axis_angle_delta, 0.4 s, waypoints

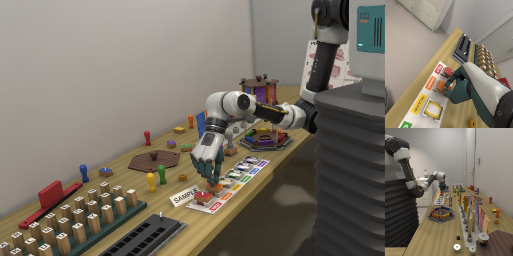R 422 -221 45, 0 0 -100, 86 51 0, 0, tips 16 36 123, 17 55 124, 7 45 63, -10 43 56, -22 42 51. Base. Camera 871 681 546, -39 -87 -32, -90 43 -10

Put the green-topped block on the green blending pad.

position: -0.1 0.0 1.7; rotation: -0.92 0.37 -0.08 0.2; gripper: 0.5; thumb: 0.0 -0.5 0.1; index: -0.1 0.7 0.1; middle: 0.0 -0.3 0.4; ring: 0.1 -0.3 0.3; little: 0.1 -0.3 0.3
base: 0.0 0.0 0.0
